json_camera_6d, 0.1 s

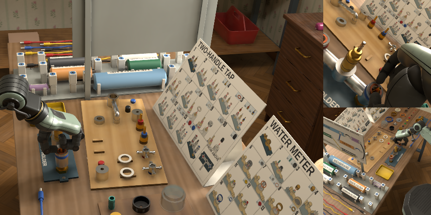R -278 123 1321, -9 83 54, 89 -18 43, 10, tips 22 34 129, 24 75 131, 8 53 82, -13 50 72. Base. Camera 929, 9 -83 -55
{"arm": {"position": [-0.278, 0.123, 1.321], "rotation": [-0.456, -0.521, 0.721, 0.885, -0.182, 0.429], "gripper": 0.010, "thumb": [0.022, 0.034, 0.129], "index": [0.024, 0.075, 0.131], "middle": [0.008, 0.053, 0.082], "ring": [-0.013, 0.050, 0.072]}, "base": [0.000, 0.000, 0.000]}

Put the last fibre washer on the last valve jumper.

{"arm": {"position": [-0.278, 0.123, 1.321], "rotation": [-0.456, -0.521, 0.721, 0.885, -0.182, 0.429], "gripper": 0.014, "thumb": [0.022, 0.031, 0.129], "index": [0.023, 0.080, 0.131], "middle": [0.008, 0.053, 0.085], "ring": [-0.013, 0.049, 0.075]}, "base": [0.000, 0.000, 0.000]}
